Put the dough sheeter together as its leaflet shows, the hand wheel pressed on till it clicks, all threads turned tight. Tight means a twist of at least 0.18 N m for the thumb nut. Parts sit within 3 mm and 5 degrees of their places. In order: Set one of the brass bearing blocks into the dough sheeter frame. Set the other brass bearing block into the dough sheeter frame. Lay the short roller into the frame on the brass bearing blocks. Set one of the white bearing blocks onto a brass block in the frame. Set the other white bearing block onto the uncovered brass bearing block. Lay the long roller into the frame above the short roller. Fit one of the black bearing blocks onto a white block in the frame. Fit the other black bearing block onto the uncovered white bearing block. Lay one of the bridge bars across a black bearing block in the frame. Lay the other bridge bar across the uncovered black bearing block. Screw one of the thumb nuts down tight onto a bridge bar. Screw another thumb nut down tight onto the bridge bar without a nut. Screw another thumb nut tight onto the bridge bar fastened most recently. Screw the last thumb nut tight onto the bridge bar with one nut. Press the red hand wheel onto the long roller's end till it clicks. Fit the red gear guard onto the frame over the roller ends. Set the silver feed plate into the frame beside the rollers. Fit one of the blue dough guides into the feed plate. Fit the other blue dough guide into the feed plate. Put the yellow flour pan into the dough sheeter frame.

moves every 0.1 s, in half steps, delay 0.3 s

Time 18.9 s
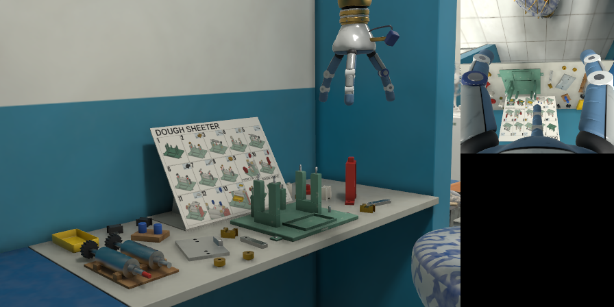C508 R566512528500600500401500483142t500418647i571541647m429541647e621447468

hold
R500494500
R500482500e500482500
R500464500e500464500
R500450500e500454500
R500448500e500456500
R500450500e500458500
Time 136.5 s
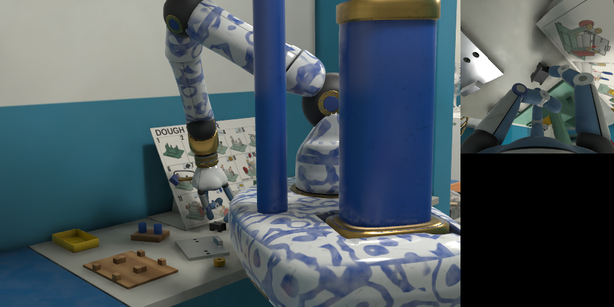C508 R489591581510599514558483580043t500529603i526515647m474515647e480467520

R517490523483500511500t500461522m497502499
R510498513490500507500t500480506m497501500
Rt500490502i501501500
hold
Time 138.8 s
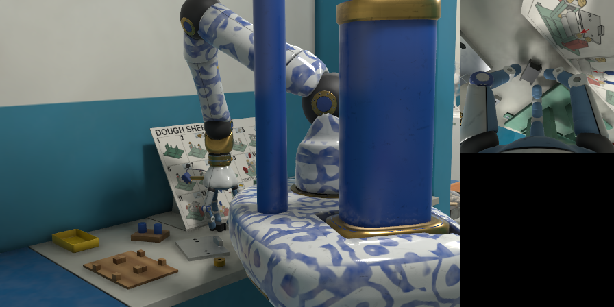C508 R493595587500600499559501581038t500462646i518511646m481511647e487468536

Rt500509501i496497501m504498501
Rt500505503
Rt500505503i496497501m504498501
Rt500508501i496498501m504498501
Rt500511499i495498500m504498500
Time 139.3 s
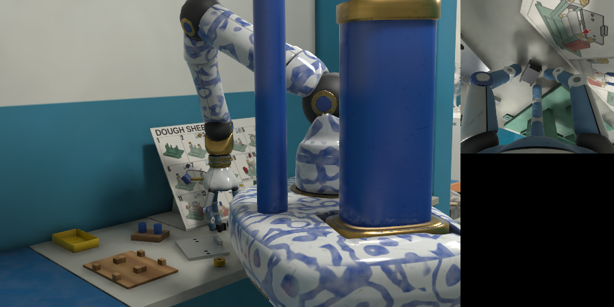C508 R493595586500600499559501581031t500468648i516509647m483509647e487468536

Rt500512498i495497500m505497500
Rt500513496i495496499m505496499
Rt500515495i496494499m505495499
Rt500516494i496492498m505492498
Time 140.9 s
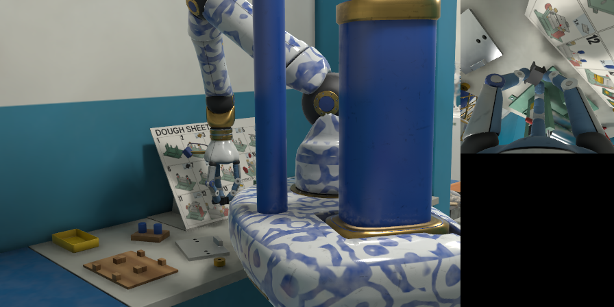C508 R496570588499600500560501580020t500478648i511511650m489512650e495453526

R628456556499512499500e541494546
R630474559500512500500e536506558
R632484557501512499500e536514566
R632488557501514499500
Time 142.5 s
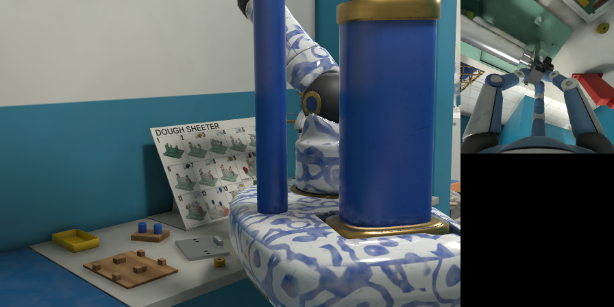C508 R556561614500600500575500566020t500478648i511511650m489512650e518457556

hold
R497500494508500497500
R496502490517502494500e483482472
R496502490514502494500
hold
R501500501
hold
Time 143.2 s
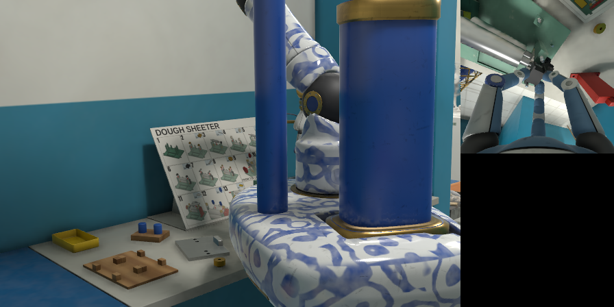C508 R556562613503600508576493565020t500478648i511511650m489512650e516455552

hold
hold
hold
R500500500
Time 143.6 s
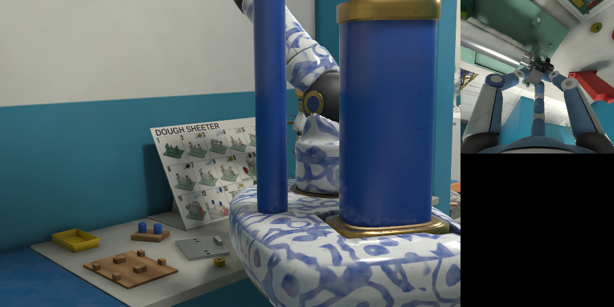C508 R556562613503600508576493565020t500478648i511511650m489512650e515455552

hold
R500504500
R500508500
R500510500
R500510500
R500512500
R500512500
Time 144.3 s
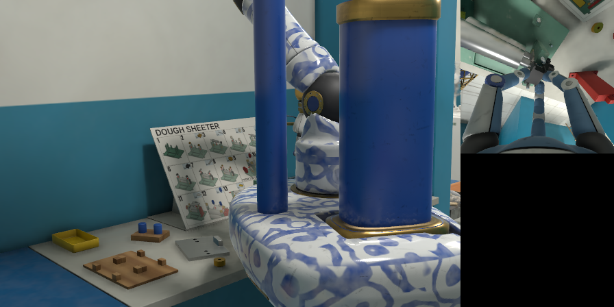C508 R556563613503600508576493565020t500478648i511511650m489512650e515455552

R500512500
R501510501
R503510500
R503510500
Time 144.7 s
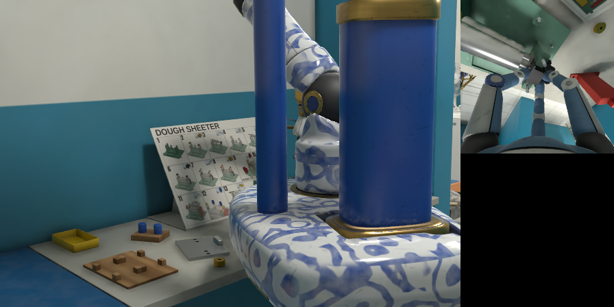C508 R556566613503600508576493565020t500478648i511511650m489512650e516456554

R501510501
Rt500509499i498493498
R501500501t500506499
hold
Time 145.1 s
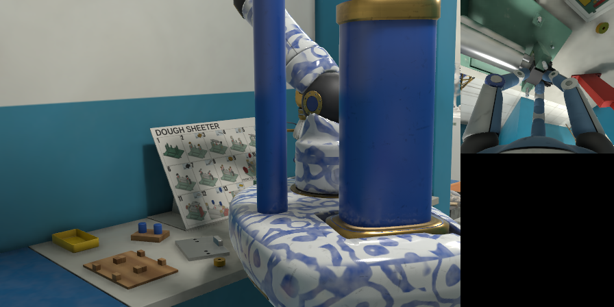C508 R556567613503600508576493565020t500478647i511511650m489512650e516457554

Rt500508498
R500502500
hold
hold
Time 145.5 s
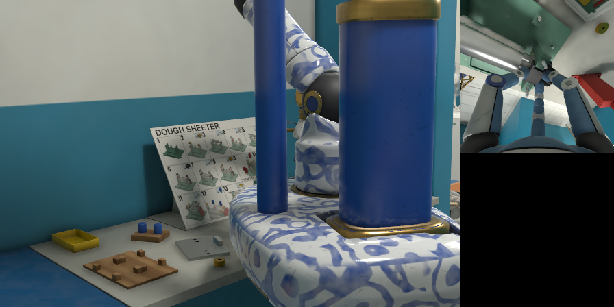C508 R556567613503600507576493565020t500476649i511511650m489511650e516457554

R500502500501500499500t500493499i504503500m496503500
Rt500495498
Rt500495498m495502500
Rt500493499i505503500m494503500
Rt500489501i505504501m494504501
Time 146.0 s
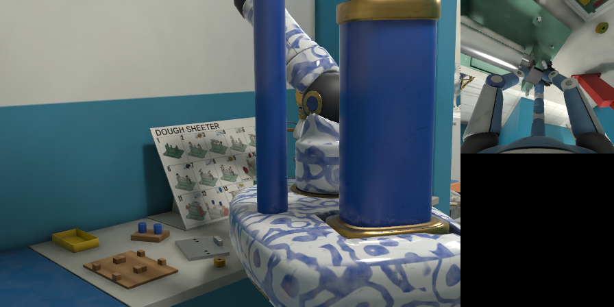C508 R556567613503600508576493565023t500474648i512511649m489511650e516457554

Rt500487502i506505501m496503501
hold
Rt500500503i504507502m501499500
R499502499t500504502i503510502
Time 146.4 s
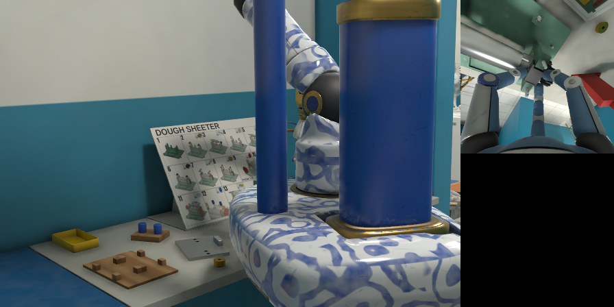C508 R556567613503600508576492565031t500471646i515510648m482515650e516457554

Rt500504502i502511502
Rt500501502i502511502
Rt500496503i501510502
R503500503t500490502
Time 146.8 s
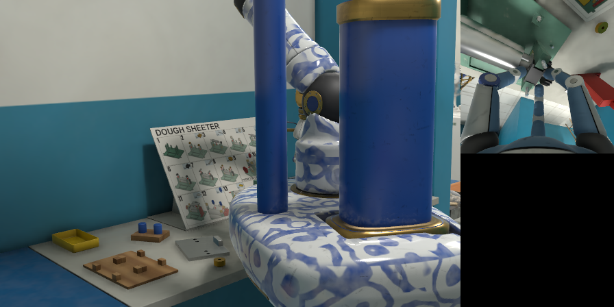C508 R556567613503600508576493565031t500473648i517513649m482515650e516457554

R503486503
R501474501
R501476499
Rt500502498i502493499m499500500
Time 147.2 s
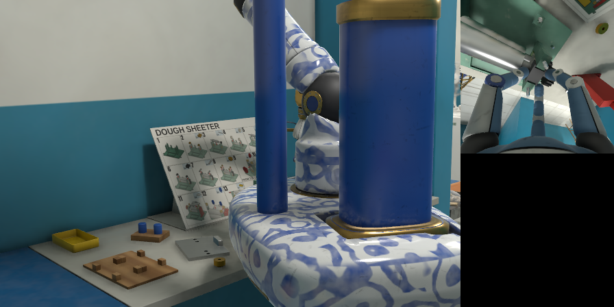C508 R556567613503600508575493565031t500474649i517514650m482514650e516456554

Rt500506497i506493499m496500499
Rt500506497i508495499m494500499
Rt500504498i506499499m494500499
hold
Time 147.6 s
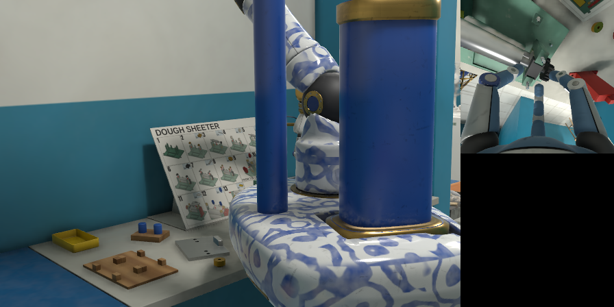C508 R556563613503600508576492565037t500469648i520516650m482514650e516455552

Rt500497501i505502500m494503500
Rt500481505i517509503m482510503
Rt500466504i533518501m467519501
Rt500452499i539522497m460523498
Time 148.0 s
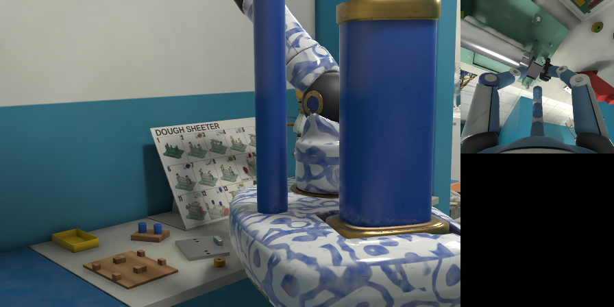C508 R556563613503600508576492565040t500472646i525515649m476514649e516455552

Rt500465496i531517494m468518495
Rt500478495
hold
Ri503502499
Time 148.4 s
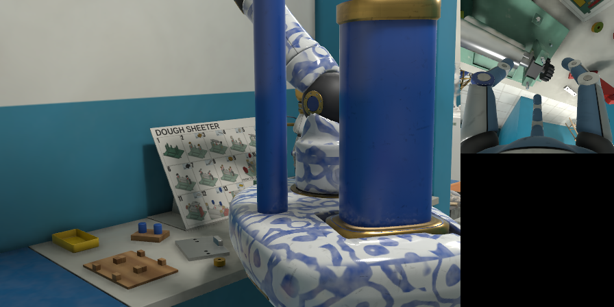C508 R556563613503600508576492565121t500431650i559534651m441535651e516455552

hold
Rt500503500i499500500m501500499
R521488510500520500500t500512500i493496500m506497499
R551470522499546501500t500513500i490494500m510494500
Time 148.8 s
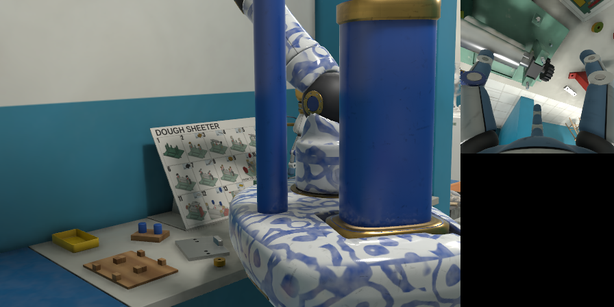C508 R556563613503600508576492565142t500417647i571541647m429541647e516455552

R582456536497572503500t500511500i490494500m510494500
R605450545496592504500t500507500i491495500m510494500
R615448549496602504500t500505500i490495500m509494500
R616448550499604504500t500505500i490494500m509494500e563556568
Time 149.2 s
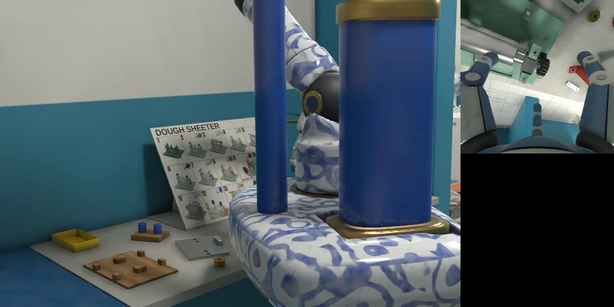C508 R565558617504600506591494541125t500431647i561535647m439536647e518458556

R616460550500604506500t500505500i490494500m510494500e578560566
R619478550501604504500t500506500i490494500m510495500e596564562
R612520546501598504500t500507500i490494500m510495500e604572555
R601564543501590504500t500508500i490494499m510494499e599584545
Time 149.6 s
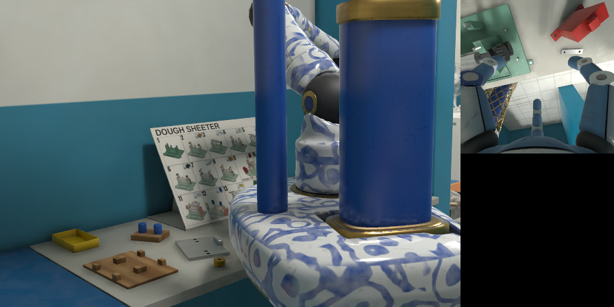C508 R586548626504600501597497477106t500437647i551530647m448530647e531469570

R574604534503568503500t500509500i490494495m510494495e577586536
R548628522504544501500t500509500i490494490m510494491e550582527
R526638511504524501500t500508500i489494487m511494487e526580520
R511642506t500510495i490495490m510494490
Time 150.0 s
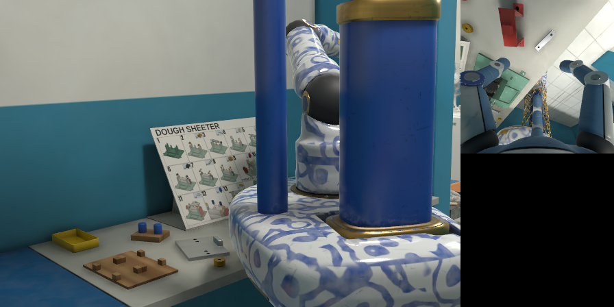C508 R609558636500600498558498419078t500447647i538522645m462522645e551486580

R504622504504502499500t500512491i492495495m508495494
R500594500t500511488i497498498m503498498
R500556500501500499500t500512490i497498500m503498500
R500524500t500510494m502499500
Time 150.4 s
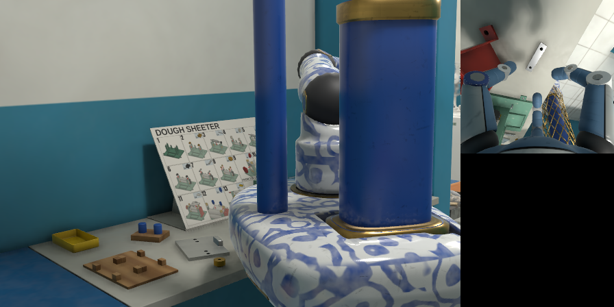C508 R613583637499600499549499413053t500457644i526515633m474515633e556501583

Rt500506500i499499500
Rt500497503i495497498m505498498
Rt500494502i499500500m501500500
Rt500500498m499500500
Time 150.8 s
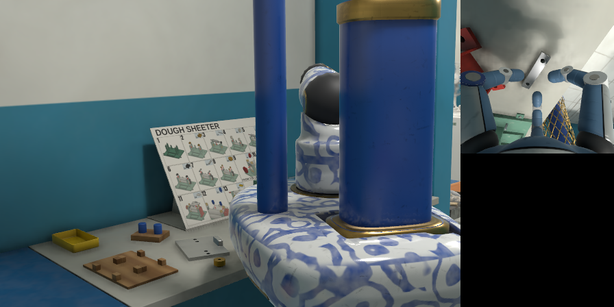C508 R613593637500600500549500413038t500472633i523513633m477513633e557505584

Rt500504497i502501501m498501501
hold
R500500500t500504499
R500510500
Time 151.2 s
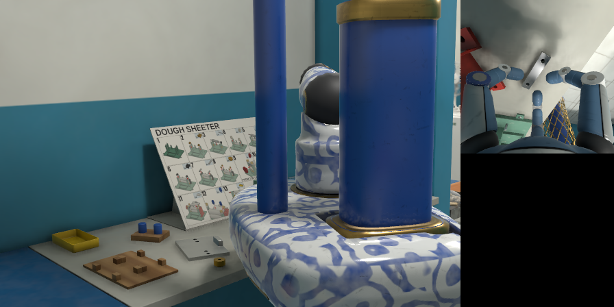C508 R613593637500600500549500413038t500469634i521513632m478512632e556505584

R499526499501500501500
R499534499
R500530500
R499518501
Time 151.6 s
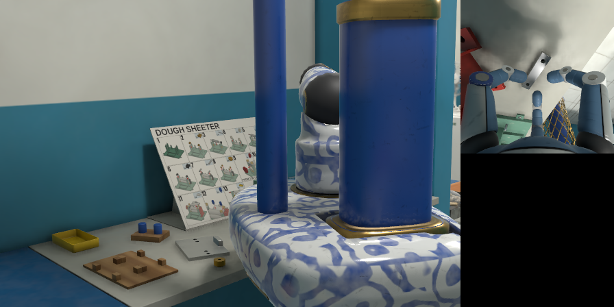C508 R613595637500600500549500413035t500474633i522513633m478513633e557507584

hold
hold
hold
R500500500
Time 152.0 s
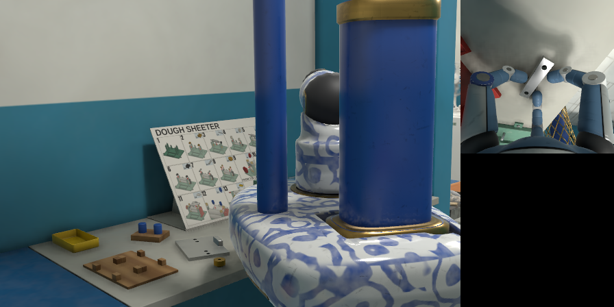C508 R613600637499600500549501413035t500474633i522513633m478513633e558509584

R500504500
R500508500
R500508500
R500500500
hold
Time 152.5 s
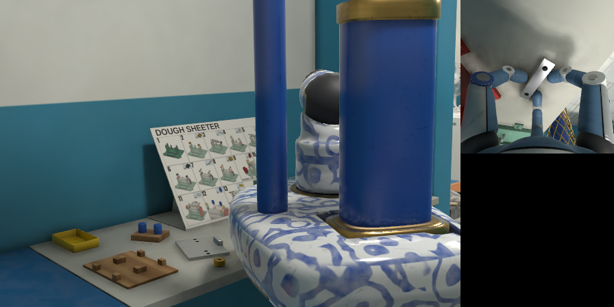C508 R613600637499600500549501413035t500474633i522513632m478513632e558509584

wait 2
Ri500501500
hold
Rt500502500i498499500m502499500
Rt500505500i496498500m504498500
Ri496497500
Rt500504500i496497500m504498500
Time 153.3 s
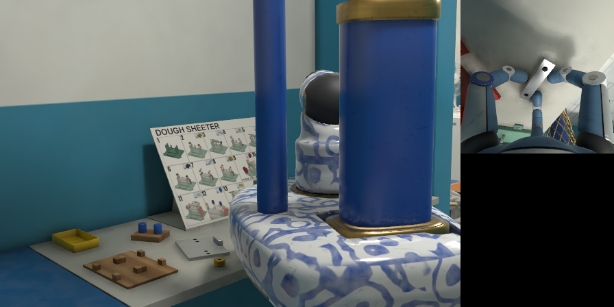C508 R613600637499600500549501413035t500475633i522513632m478513632e558509584

Rt500503500i496497500m504497500
Rt500498500i496497500m504497500
R500502500i496497500m499500500
Rt500501499i499499499m501499499
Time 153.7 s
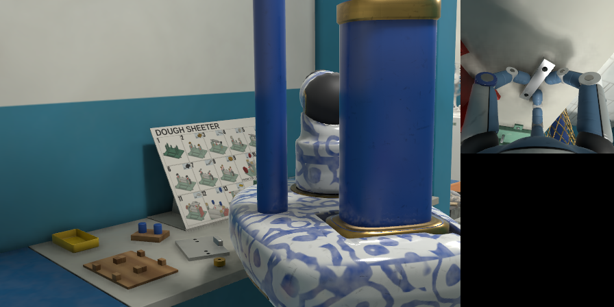C508 R613600637499600500549501413025t500479633i518511633m482511633e558509584

Rt500505498i498499498m503498498
R500502500t500507497i497497497m506496497
R500502500i496497497
Ri496496498
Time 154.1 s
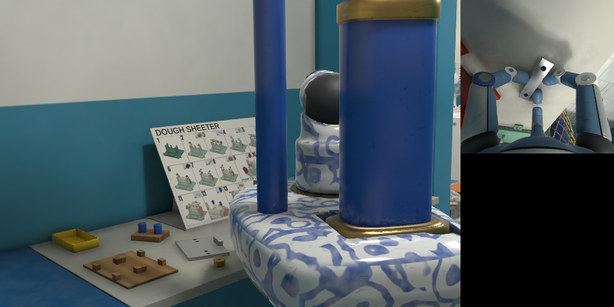C508 R613601637499600500549501413023t500478632i515509632m484510632e558509584

R501502499t500505498m502496498
R501504499i498496498
hold
R500502500
hold
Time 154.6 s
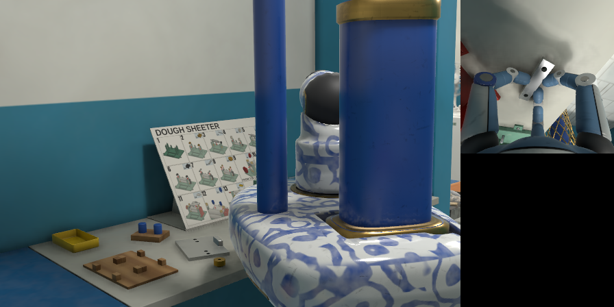C508 R613601637499600501549501413019t500479632i513509631m487510631e558509584

Ri499495498m501495498
R500504500
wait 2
R500466500
R499424499
R494384497500496500500
R489366494500490500500i500495499m500494499e472422489
R474362489499476499500
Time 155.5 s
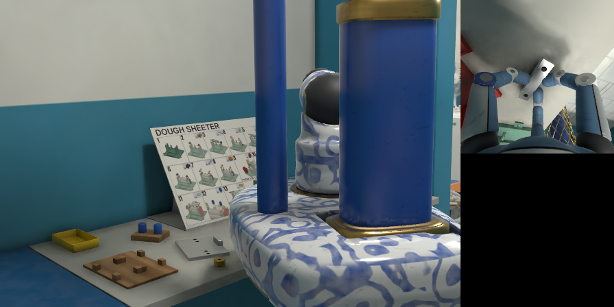C508 R613594637499600501549501413019t500479632i513509631m487509631e557505584

R455370480499460499500
R432392472499440499500
R418420466499426501500
R409454464497420500500e428434462
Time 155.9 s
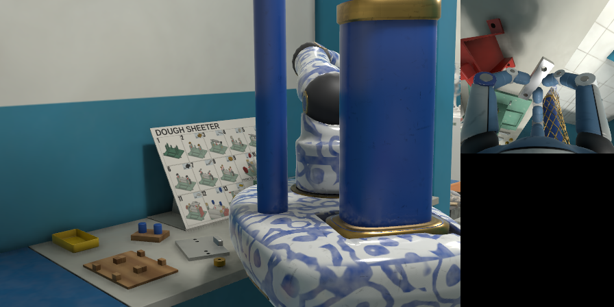C508 R607567635500600501562501422019t500479632i513509632m486509632e548487580

R408478462497416500500e429446461
R406498461497416500500e436452459
R408508462497416500500e446456458
R408512462497416500500e450458456
